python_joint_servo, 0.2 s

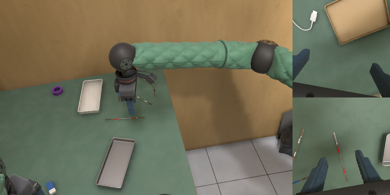R joints 79 37 -65 83 80 -105 19, 905 -230 77, -1 3 -100, -41 91 3, 50. L joints 104 44 -89 86 99 -101 43, 871 282 214, 0 0 -100, 0 100 0, 110. Torso joints 483. Camera 462 375 826, 38 -61 -69, -89 -44 -11
right.servo_j([1.375, 0.640, -1.139, 1.456, 1.389, -1.838, 0.330])
right.gripper.move(0.050)
left.servo_j([1.808, 0.761, -1.554, 1.497, 1.724, -1.757, 0.752])
left.gripper.move(0.110)
torso.move(0.483)

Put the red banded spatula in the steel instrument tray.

right.servo_j([1.386, 0.632, -1.161, 1.442, 1.373, -1.837, 0.319])
